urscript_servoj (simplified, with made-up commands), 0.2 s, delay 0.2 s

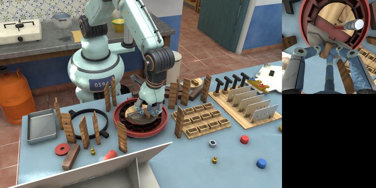R joints -10 38 79 -1 68 -80, 516 88 115, -21 -4 -98, -1 100 -3, 12, tips 0 -21 147, 7 7 143, -7 7 143. Torso joints 280. Base. Camera 1129 -180 687, -75 29 -59, 36 93 1
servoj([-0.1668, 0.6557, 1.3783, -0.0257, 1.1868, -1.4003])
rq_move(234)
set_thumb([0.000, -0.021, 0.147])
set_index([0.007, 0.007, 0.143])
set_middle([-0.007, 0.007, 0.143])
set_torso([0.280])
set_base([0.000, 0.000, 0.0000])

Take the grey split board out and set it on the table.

servoj([-0.1833, 0.7000, 1.1488, -0.0404, 1.3677, -1.4956])
rq_move(255)
set_thumb([0.000, 0.002, 0.135])
set_index([0.007, -0.008, 0.138])
set_middle([-0.008, -0.008, 0.139])
